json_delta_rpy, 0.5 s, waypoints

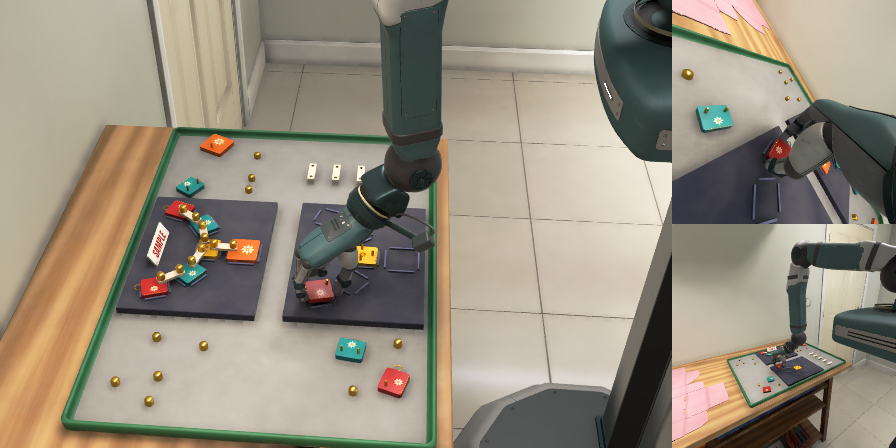R 506 161 44, 12 -5 -99, 90 42 9, 21, tips 15 22 125, 15 71 126, 6 44 67. Base. Camera 392 1045 945, 8 -75 -66, -100 -10 -1

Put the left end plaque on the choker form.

{"arm": {"position": {"x": 2.0, "y": -0.4, "z": -5.9}, "rotation": {"roll": 0.0, "pitch": -0.5, "yaw": 0.0}, "grip": 0.06, "thumb": {"thumb_x": 0.8, "thumb_y": 5.5, "thumb_z": -0.9}, "index": {"index_x": 1.0, "index_y": -5.8, "index_z": -0.9}, "middle": {"middle_x": 0.0, "middle_y": 0.1, "middle_z": 0.3}}}
